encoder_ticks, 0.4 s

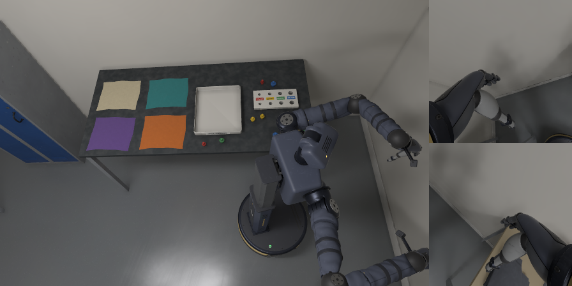R joints 43 124 -44 121 109 -45 7, 375 -483 335, 0 0 -100, 100 0 0, 96, tips 15 -12 123, 21 106 124, 4 106 125, -13 107 122, -28 104 102. L joints 104 -2 -62 87 63 -115 77, 480 -95 471, 0 0 -100, -100 0 0, 96, tips 15 12 123, 21 -106 124, 4 -106 125, -13 -107 122, -28 -104 102. Torso joints 780. Base. Camera -346 -465 1734, 2 47 -88, 97 -23 -9
2536,3460,1550,3419,3290,1538,2126,96,15,-12,123,21,106,124,4,106,125,-13,107,122,-28,104,102,3232,2022,1344,3040,2764,736,2929,96,15,12,123,21,-106,124,4,-106,125,-13,-107,122,-28,-104,102,780,0,0,2048

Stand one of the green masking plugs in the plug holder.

2535,3460,1551,3419,3289,1538,2128,96,15,-12,123,21,106,124,4,106,125,-13,107,122,-28,104,102,3232,2024,1344,3040,2764,736,2927,96,15,12,123,21,-106,124,4,-106,125,-13,-107,122,-28,-104,102,780,0,0,2202
